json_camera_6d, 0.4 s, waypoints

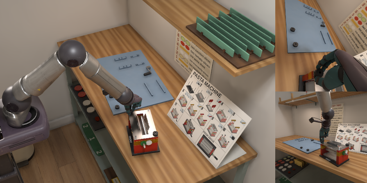R -37 97 1664, 0 75 66, 35 -61 71, 17, tips 14 29 124, 24 61 126, 6 61 125, -9 40 59, -21 40 53. Base. Camera 1290, -1 -76 -65
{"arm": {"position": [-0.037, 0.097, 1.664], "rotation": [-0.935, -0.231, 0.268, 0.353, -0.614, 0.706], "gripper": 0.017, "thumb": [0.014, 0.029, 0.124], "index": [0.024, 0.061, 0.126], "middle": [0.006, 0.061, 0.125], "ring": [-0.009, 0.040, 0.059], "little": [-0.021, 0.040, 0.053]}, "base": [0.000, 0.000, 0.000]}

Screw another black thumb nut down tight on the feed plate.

{"arm": {"position": [-0.039, 0.098, 1.664], "rotation": [-0.582, -0.528, 0.619, 0.813, -0.378, 0.442], "gripper": 0.003, "thumb": [0.017, 0.047, 0.119], "index": [0.022, 0.054, 0.123], "middle": [0.006, 0.054, 0.122], "ring": [-0.010, 0.042, 0.056], "little": [-0.021, 0.041, 0.052]}, "base": [0.000, 0.000, 0.000]}
